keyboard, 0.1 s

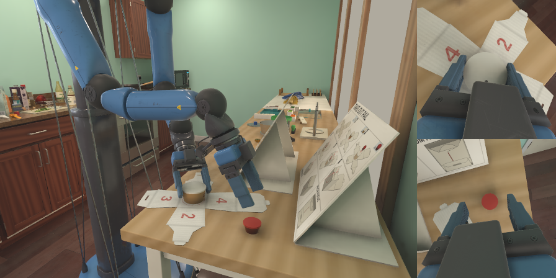R 95 280 524, 41 89 -19, -42 0 -91, 74. L -46 342 659, 22 69 -69, -95 -1 -31, 73. Base. Camera 376, 0 27 96, 100 2 0

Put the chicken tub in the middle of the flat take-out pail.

L> r2 x10
